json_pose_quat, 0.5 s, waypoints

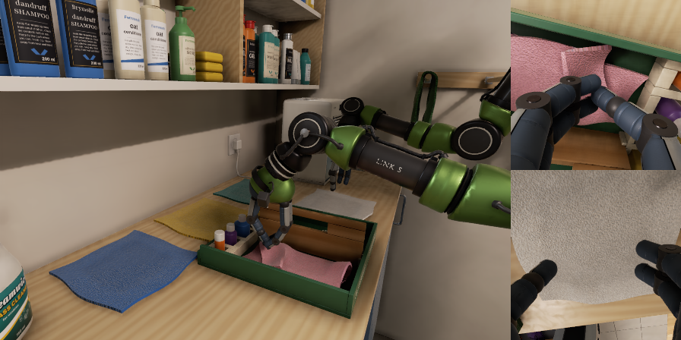R 549 -269 82, 0 1 -100, -14 -99 -1, 71, tips 0 -45 145, 12 44 147, -12 43 146. L 594 180 82, 3 0 -100, 99 12 3, 0, tips 0 4 145, 12 -4 147, -12 -4 147. Base. Camera 371 696 386, 43 -86 -27, -89 -45 2
{"right": {"position": [0.549, -0.269, 0.082], "rotation": [0.004, -0.997, 0.071, 0.000], "gripper": 0.071, "thumb": [0.000, -0.045, 0.145], "index": [0.012, 0.044, 0.147], "middle": [-0.012, 0.043, 0.146]}, "left": {"position": [0.594, 0.180, 0.082], "rotation": [0.010, 0.663, 0.748, 0.009], "gripper": 0.000, "thumb": [0.000, 0.004, 0.145], "index": [0.012, -0.004, 0.147], "middle": [-0.012, -0.004, 0.147]}, "base": [0.000, 0.000, 0.000]}

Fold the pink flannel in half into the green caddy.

{"right": {"position": [0.549, -0.270, 0.082], "gripper": 0.072, "middle": [-0.012, 0.044, 0.147]}, "left": {"position": [0.618, 0.151, 0.054], "rotation": [0.070, 0.703, 0.704, 0.069], "index": [0.012, -0.003, 0.146], "middle": [-0.012, -0.003, 0.146]}}
